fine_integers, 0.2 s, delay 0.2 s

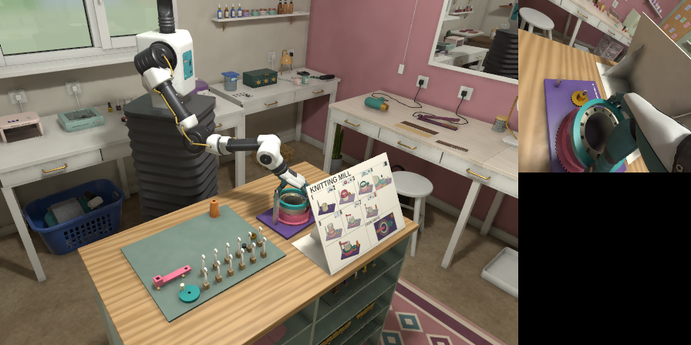R 593 -246 893, 0 0 -100, 97 23 0, 96, tips 15 -23 117, 21 115 119, 4 114 121, -12 110 120, -28 107 100. Base. Camera 749 -1390 1672, -22 84 -51, 96 26 2
59269,-24646,89253,19536,24600,62,9600,1530,-2251,11745,2121,11506,11868,396,11434,12065,-1245,11003,12005,-2774,10710,9953,0,0,0

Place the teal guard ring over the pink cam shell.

59280,-24676,88416,19536,24600,65,9588,1326,-1630,11949,2033,10734,12109,472,10845,12230,-1135,10563,12173,-2768,10714,9949,6,3,4
